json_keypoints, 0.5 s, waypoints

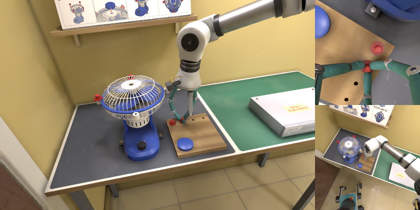R 558 -291 30, 9 5 -99, 89 -44 5, 11, tips 0 -12 199, 9 6 199, -11 7 200. Base. Camera 182 63 454, 69 -45 -57, -59 -80 -8
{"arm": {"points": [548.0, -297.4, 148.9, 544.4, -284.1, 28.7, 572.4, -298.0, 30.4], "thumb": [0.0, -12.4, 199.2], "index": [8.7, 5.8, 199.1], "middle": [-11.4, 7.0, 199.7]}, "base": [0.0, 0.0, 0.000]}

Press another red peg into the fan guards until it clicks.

{"arm": {"points": [543.9, -298.9, 195.7, 546.1, -287.6, 75.8, 563.9, -296.6, 77.0], "thumb": [0.0, -2.2, 195.9], "index": [-2.1, -1.7, 194.5], "middle": [0.3, -0.6, 194.9]}, "base": [-0.1, 0.1, 0.000]}
